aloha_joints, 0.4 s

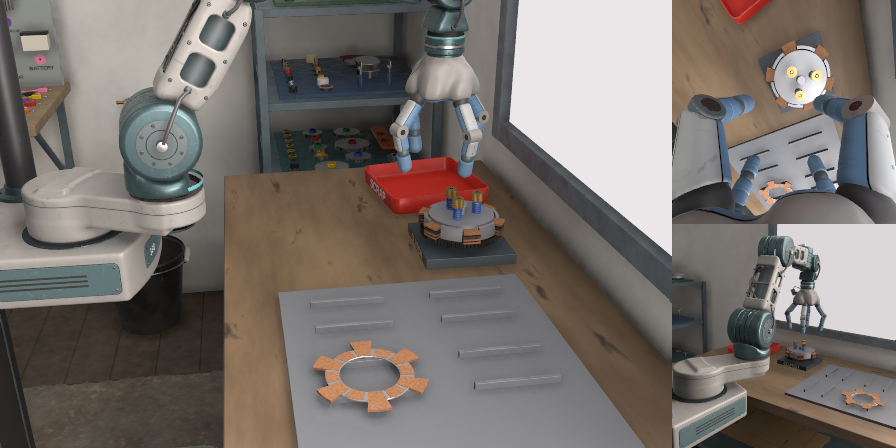R joints 22 -31 24 81 -1 76 76, 633 -1 190, -1 0 -100, 39 -92 -1, 108, tips 0 -64 157, 63 0 158, 0 63 158, -63 0 158. Torso joints 534. Base. Camera 355 -1121 582, 9 91 -41, 99 -11 -2
[0.391, -0.534, 0.423, 1.406, -0.016, 1.321, 1.324, 0.68, 0.000, -0.064, 0.157, 0.063, 0.000, 0.158, 0.000, 0.063, 0.158, -0.063, 0.000, 0.158, 0.534, 0.000, 0.000, 0.000]

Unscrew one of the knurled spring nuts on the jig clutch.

[0.197, -0.315, 0.600, 1.196, -0.001, 1.346, 2.193, 0.68, 0.000, -0.064, 0.157, 0.064, 0.000, 0.158, 0.000, 0.064, 0.158, -0.064, 0.000, 0.158, 0.534, 0.000, 0.000, 0.000]
